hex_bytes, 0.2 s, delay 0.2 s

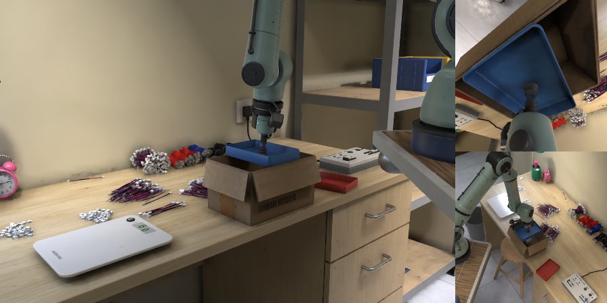R 77 253 994, -9 99 9, -93 -5 -38, 40. Camera 382, 0 24 97, 100 1 0

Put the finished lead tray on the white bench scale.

7FD806820800800800000
